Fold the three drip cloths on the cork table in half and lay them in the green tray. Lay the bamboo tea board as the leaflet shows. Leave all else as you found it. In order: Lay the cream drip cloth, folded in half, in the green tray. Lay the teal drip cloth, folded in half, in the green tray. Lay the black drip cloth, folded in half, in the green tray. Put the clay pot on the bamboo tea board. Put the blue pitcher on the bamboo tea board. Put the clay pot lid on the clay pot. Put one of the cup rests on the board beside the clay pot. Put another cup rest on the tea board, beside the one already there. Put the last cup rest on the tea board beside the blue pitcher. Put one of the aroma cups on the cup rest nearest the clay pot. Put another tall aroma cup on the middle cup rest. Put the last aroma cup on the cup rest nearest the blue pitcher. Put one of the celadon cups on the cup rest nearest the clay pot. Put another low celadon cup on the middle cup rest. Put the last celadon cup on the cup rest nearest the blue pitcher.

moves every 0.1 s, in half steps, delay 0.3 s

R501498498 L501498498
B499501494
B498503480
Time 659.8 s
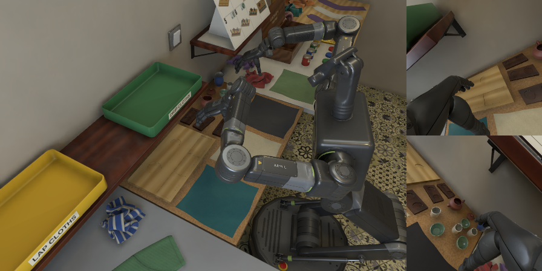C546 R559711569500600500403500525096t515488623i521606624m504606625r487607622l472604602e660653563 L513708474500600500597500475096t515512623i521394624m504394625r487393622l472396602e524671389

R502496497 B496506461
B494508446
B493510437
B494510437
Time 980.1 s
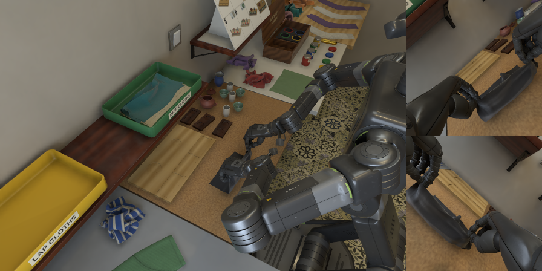C546 R552737466484599503407484533000t515552620i526554625m502551624r487548622l472551609e635683516 L528732425489599513575516435000t513450620i524446625m504442625r487450622l472448609e527657334

R475500514502500507500 L472508517505500506500
R476500515502500507500 L475510516505500506500
R476500515501500508500 L474512515507500508500
R478502516503500510500e493498500 L474512515507500508500
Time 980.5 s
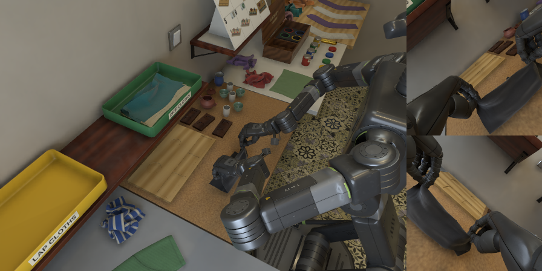C546 R546738469479598505408478532000t515552620i526554625m502551624r487548622l472551609e634683515 L521734429486598516574521436000t513450620i524446625m504442625r487450622l472448609e527658335

R476500515504500508500 L475514514505500506500
R476500515502500507500 L475514516504500505500e499508514
R476500515501502506500 L475516516505500504500e500508517
R476502515501502506500 L476516515505498504500
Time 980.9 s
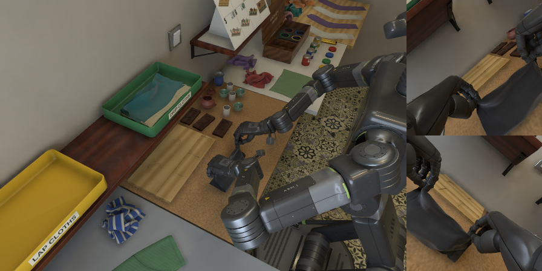C546 R541739472474596506409474532000t515552620i526554625m502551624r487548622l472551609e633683515 L516736432481596520573527437000t513450620i524446625m504442625r487450622l472448609e527661337

R476502515502500507500 L479518512504498505500
R478502513t505521487 L480516510504500505500
R482500511502500504500 L484514508
R486500509502500504500 L488512509503500502500
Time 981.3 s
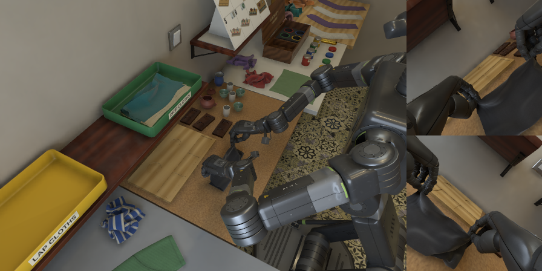C546 R536739475470595508410470532000t515552620i526554625m502551624r487548622l472551609e631683514 L510740435479595522572531438000t513450620i524446625m504442625r487450622l472448609e527663340

R491500506 L492508507
hold
hold
hold
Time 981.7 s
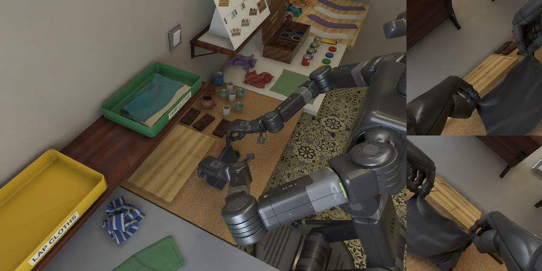C546 R532740478468594509411467532000t515552620i526554625m502551624r487548622l472551609e630683513 L506743437477594524571533438000t513450620i524446625m504442625r487450622l472448609e528666342

R502492501 L501490498
R500486500498500499500 L500482500498500499500
R498478503498500496500 L500470500495500496500
R498474503498500493500 L500464500494500495500e486466502
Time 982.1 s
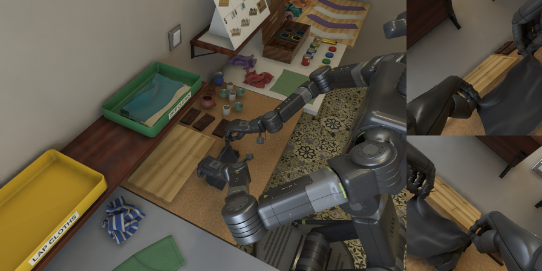C546 R531740478467594509411466531000t515552620i526554625m502551624r487548622l472551609e630683513 L506743438476594524571534439000t513450620i524446625m504442625r487450622l472448609e528667343

R498470503497500490500 L499460502495500494500e484462501
R497468500497500490500 L499458502495500494500e486462502
R496468502496500492500 L500460503495500494500
R496468502498500493500 L499458502495500494500
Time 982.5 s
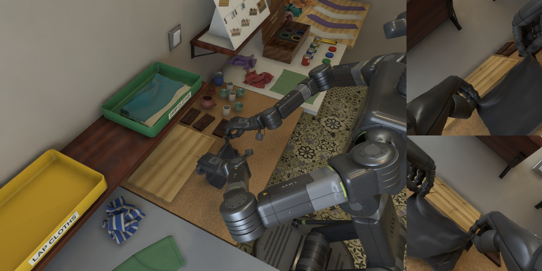C546 R531736479470595508410469532000t515552620i526554625m502551624r487548622l472551609e629681514 L506738438479595522572530438000t513450620i524446625m504442625r487450622l472448609e527663342

R498468503498500493500 L499460502493500492500
R496466502497500490500 L499458502495500494500
R496466502496500492500e484472511 L498456503495500494500
R496466502498500493500 L498456503495500496500
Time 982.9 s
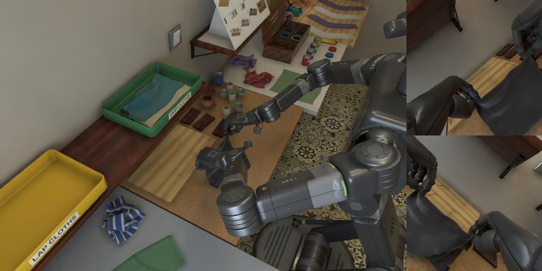C546 R530731479476597506409475533000t515552620i526554625m502551624r487548622l472551609e627677516 L505731438483597518573525437000t513450620i524446625m504442625r487450622l472448609e524656342

R498464503499500494500 L496454502495500496500e491458506
R498460503499498494500 L499452502496502495500e492456504
R496456502498498496500 L498446503496502495500e494458498
R495456504496500495500 L498446503495500496500e496464499
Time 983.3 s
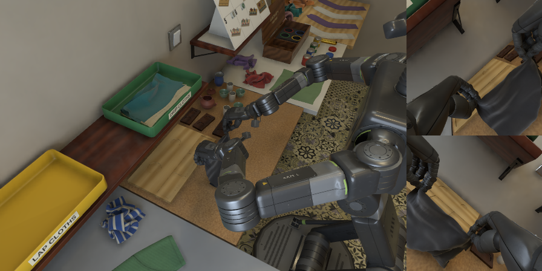C546 R529724479481598504408481533000t515552620i526554625m502551624r487548622l472551609e624673518 L505723438487598515574520436000t513450620i524446625m504442625r487450622l472448609e523649343

R495458504496500495500 L498448503495500496500e496464502
R495458504499500494500 L498450503496500495500
R496462502499500494500 L495454504496500495500
R496464502499500494500 L495458504495500496500
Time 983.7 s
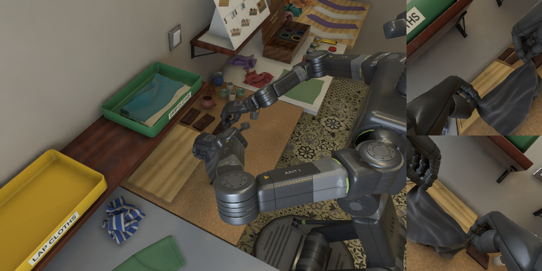C546 R528716480484599502407484533000t515552620i526554625m502551624r487548622l472551609e622668520 L504713439490599512575516435000t513450620i524446625m504442625r487450622l472448609e521642342

R496472502496500495500 L495466504495500496500
R495478504496500495500 L498474503495500496500
R496492505498500496500 L498488503498500496500
R496502505500500497500 L498502503
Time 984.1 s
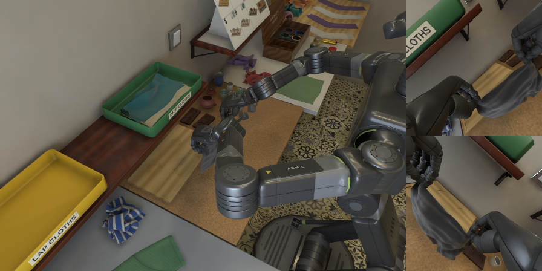C546 R527710481488599502406488533000t515552620i526554625m502551624r487548622l472551609e619664520 L503705439493599509575512435000t513450620i524446625m504442625r487450622l472448609e521635343

R498520503 L496522502
R497534500 L497534500
R504542498 L501540498e499516512
R508538496 L508538496e500516507
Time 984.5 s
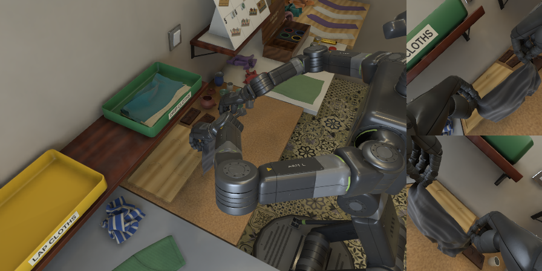C546 R526709481491600500406491533000t515552620i526554625m502551624r487548622l472551609e618662520 L502704440495600508575509435000t513450620i524446625m504442625r487450622l472448609e521633344

R512534494 L512534494
R516534492 L516532492
R518532489e507512498 L519532492498500499500
R517528490 L518528489
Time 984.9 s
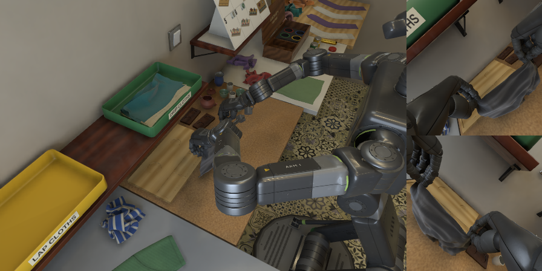C546 R526717481491600500406491533000t515552620i526554625m502551624r487548622l472551609e619666519 L502711440495600508575509435000t513450620i524446625m504442625r487450622l472448609e521636345

R512516494 L513518492
hold
R503498500
hold
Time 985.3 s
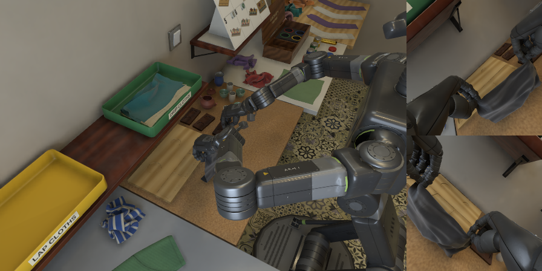C546 R529723479491600500406491533000t515552620i526554625m502551624r487548622l472551609e620669519 L505718438496600508575508434000t513450620i524446625m504442625r487450622l472448609e521641345

hold
hold
R512508494500500497500 L512508494
R521520488 L520520490
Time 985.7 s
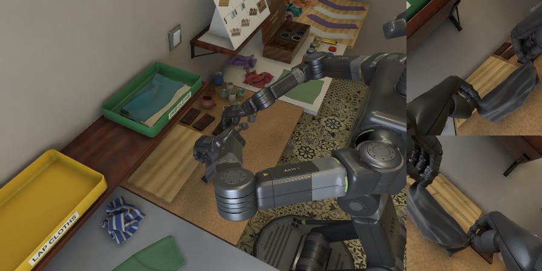C546 R529723479491600500406491533000t515552620i526554625m502551624r487548622l472551609e621669518 L505718438496600507575508435000t513450620i524446625m504442625r487450622l472448609e521641345

R526526485 L526528485498500499500
R525524486 L526524485
R525524486498500499500 L526524485498500499500
R525526486 L525526486
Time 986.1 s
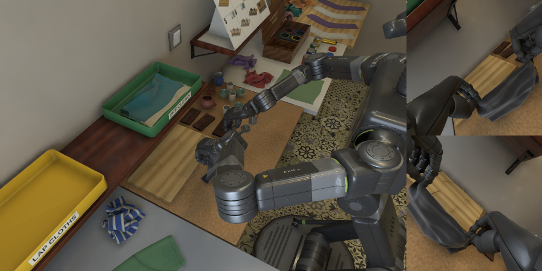C546 R532726478492600500406493533000t515552620i526554625m502551624r487548622l472551609e621670518 L508721437496600507575508434000t513450620i524446625m504442625r487450622l472448609e521643344

R525524486 L525526486498500499500
R525524486501500498500 L525524486
R525522486 L526524485e502510497
R524522485 L526524485e502510497
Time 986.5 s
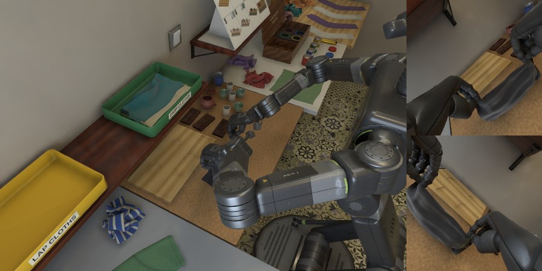C546 R536731475493600499406493533000t515552620i526554625m502551624r487548622l472551609e624673518 L512726434497600506575507434000t513450620i524446625m504442625r487450622l472448609e522646343

R525522486498500499500 L528524486498500499500e504516498
R524520488 L528524486e505520496
R522520487498500499500 L526522485
R522520487 L526524485
